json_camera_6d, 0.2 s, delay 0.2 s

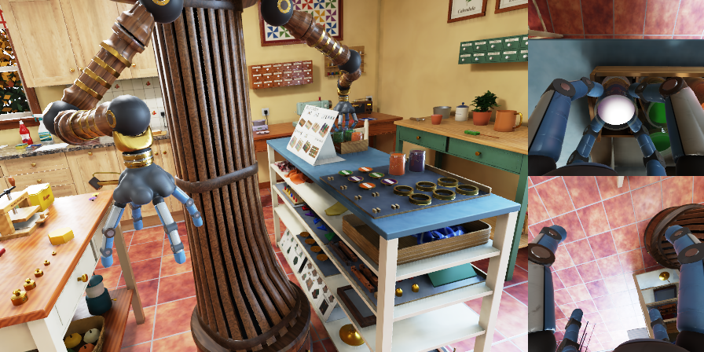R -248 144 721, 8 94 33, 73 -28 62, 195, tips 0 -110 179, 109 0 179, 0 109 179, -109 0 179. L 504 -291 1967, 8 94 33, 85 10 -51, 61, tips 0 41 178, 41 0 179, 0 -40 178, -40 0 178. Base. Camera 505, -9 -94 -33
{"right": {"position": [-0.248, 0.144, 0.721], "rotation": [-0.679, -0.186, 0.710, 0.729, -0.282, 0.623], "gripper": 0.195, "thumb": [0.000, -0.110, 0.179], "index": [0.109, 0.000, 0.179], "middle": [0.000, 0.109, 0.179], "ring": [-0.109, 0.000, 0.179]}, "left": {"position": [0.504, -0.291, 1.967], "rotation": [0.512, -0.321, 0.797, 0.855, 0.102, -0.508], "gripper": 0.061, "thumb": [0.000, 0.041, 0.178], "index": [0.041, 0.000, 0.179], "middle": [0.000, -0.040, 0.178], "ring": [-0.040, 0.000, 0.178]}, "base": [0.000, 0.000, 0.000]}

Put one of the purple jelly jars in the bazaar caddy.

{"right": {"position": [-0.249, 0.144, 0.720], "rotation": [-0.679, -0.186, 0.710, 0.729, -0.283, 0.623], "gripper": 0.195, "thumb": [0.000, -0.110, 0.179], "index": [0.109, 0.000, 0.179], "middle": [0.000, 0.109, 0.179], "ring": [-0.109, 0.000, 0.179]}, "left": {"position": [0.504, -0.289, 1.968], "rotation": [0.513, -0.324, 0.795, 0.854, 0.101, -0.510], "gripper": 0.046, "thumb": [0.000, 0.021, 0.170], "index": [0.012, 0.002, 0.166], "middle": [0.001, -0.013, 0.166], "ring": [-0.012, 0.002, 0.165]}, "base": [0.000, 0.000, 0.000]}
